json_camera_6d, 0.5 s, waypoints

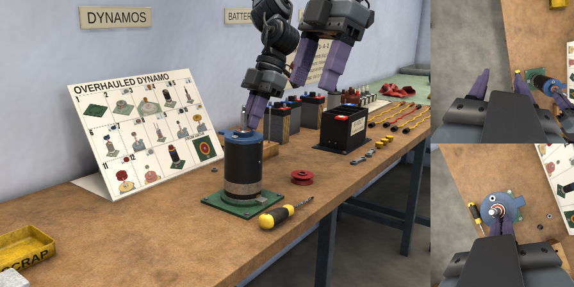R 81 -49 952, -33 94 2, -59 -23 77, 8. L 156 -101 655, -30 95 11, -50 -25 83, 56. Base. Camera 427, -1 -95 -30
{"right": {"position": [0.081, -0.049, 0.952], "rotation": [-0.735, -0.245, -0.633, -0.590, -0.228, 0.774], "gripper": 0.008}, "left": {"position": [0.156, -0.101, 0.655], "rotation": [-0.811, -0.192, -0.553, -0.503, -0.255, 0.826], "gripper": 0.056}, "base": [0.000, 0.000, 0.000]}

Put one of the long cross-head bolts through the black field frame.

{"right": {"position": [0.081, -0.048, 0.952], "rotation": [-0.735, -0.244, -0.633, -0.591, -0.228, 0.774], "gripper": 0.023}, "left": {"position": [0.156, -0.101, 0.655], "rotation": [-0.810, -0.193, -0.554, -0.503, -0.257, 0.825], "gripper": 0.056}, "base": [0.000, 0.000, 0.000]}
